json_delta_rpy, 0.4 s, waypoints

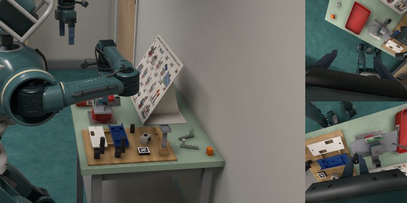R 411 63 119, 0 0 -100, 28 96 0, 16. L 325 280 311, -1 0 -100, -1 -100 0, 110. Base. Camera -293 -1592 930, 44 80 -41, 89 -46 7

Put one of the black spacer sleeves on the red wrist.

{"right": {"position": {"x": -0.1, "y": -0.1, "z": -10.6}, "rotation": {"roll": 0.5, "pitch": -0.1, "yaw": 0.0}, "grip": 0.00}, "left": {"position": {"x": 0.3, "y": 0.1, "z": 0.2}, "rotation": {"roll": 0.0, "pitch": -0.4, "yaw": 0.5}}, "base": {"forward": -0.1, "left": 0.5, "turn_left": 0.0}}
